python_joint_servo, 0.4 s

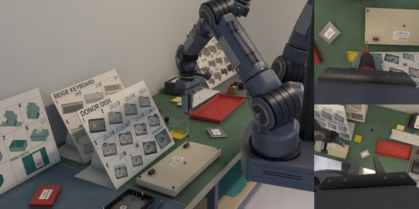R joints 52 -27 26 104 8 73 -39, 328 -328 463, 39 5 -92, 15 -99 1, 38. L joints -41 55 -2 84 -17 56 -143, 431 -107 183, 0 0 -100, 25 97 0, 29. Torso joints 588. Base. Camera -45 1360 754, 36 -87 -34, -93 -37 -2
right.servo_j([0.905, -0.474, 0.449, 1.817, 0.136, 1.268, -0.684])
right.gripper.move(0.038)
left.servo_j([-0.722, 0.962, -0.028, 1.460, -0.301, 0.969, -2.487])
left.gripper.move(0.029)
torso.move(0.588)
base.move(0.000, 0.000, 0.000)

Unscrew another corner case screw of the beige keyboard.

left.servo_j([-0.719, 0.958, -0.029, 1.465, -0.301, 0.968, -2.488])
left.gripper.move(0.000)
